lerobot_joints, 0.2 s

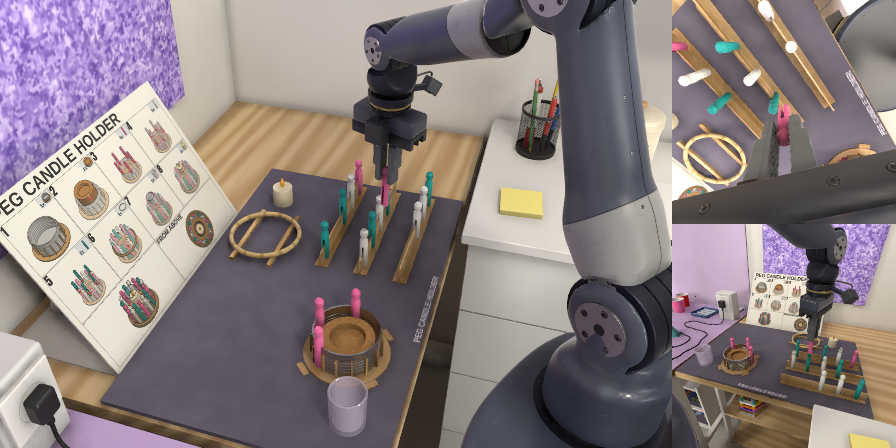R joints 12 31 83 0 65 72, 510 -96 972, 1 0 -100, -99 -11 -1, 13. Torso joints 480. Base. Camera -78 623 1567, 56 -57 -60, -72 -70 -1
{"j1.pos": 12.0, "j2.pos": 31.3, "j3.pos": 83.1, "j4.pos": -0.1, "j5.pos": 65.0, "j6.pos": 71.6, "grip.pos": 12, "t1.pos": 480.0, "forward.pos": 0.0, "left.pos": 0.0, "turn_left.pos": 0.0}

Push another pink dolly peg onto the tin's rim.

{"j1.pos": 7.1, "j2.pos": 26.6, "j3.pos": 90.2, "j4.pos": 0.2, "j5.pos": 63.0, "j6.pos": 81.3, "grip.pos": 9, "t1.pos": 480.0, "forward.pos": 0.2, "left.pos": 0.0, "turn_left.pos": 0.0}
